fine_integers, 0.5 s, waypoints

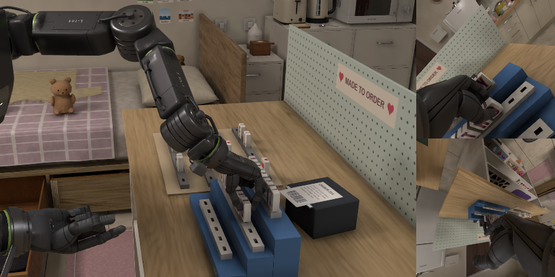R 453 -297 225, 94 22 25, 2 71 -71, 29, tips 12 11 104, 12 68 105, 5 37 62, -9 34 56, -18 33 50. L 635 -9 110, 12 5 -99, -96 -26 -13, 10, tips 13 -25 105, 19 -48 105, 5 -47 105, -9 -36 47, -18 -35 43. Base. Camera 650 -930 627, -9 92 -38, 99 10 1
45344,-29739,22502,-6715,11507,-4992,2888,1231,1081,10431,1247,6775,10541,528,3682,6236,-851,3386,5554,-1835,3284,5015,63505,-894,10959,-24001,18383,-949,964,1270,-2508,10472,1949,-4773,10493,543,-4691,10489,-851,-3573,4728,-1822,-3514,4271,0,0,0

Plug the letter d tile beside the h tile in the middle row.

45258,-29742,22542,-6685,11522,-4961,2913,1236,1078,10432,1250,6793,10542,530,3687,6172,-856,3403,5506,-1816,3280,5018,63400,-823,8854,-23999,18375,-953,0,1974,-7243,7165,1428,-2263,9081,272,-2190,8665,-846,-3565,4698,-1794,-3513,4263,-8,12,0
